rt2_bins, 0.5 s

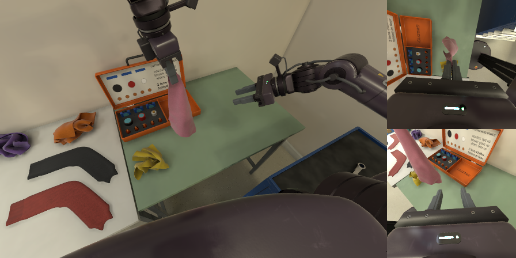R 484 -299 256, 47 67 -57, 82 -57 0, 44. L 473 -64 392, 3 -17 -99, -98 -18 1, 2. Base. Head -16 54. Camera 125 -23 640, 56 -16 -82, -27 -96 0

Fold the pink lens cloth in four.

0 128 128 128 128 128 128 152 128 128 128 128 128 128 255 128 128 128 128 128
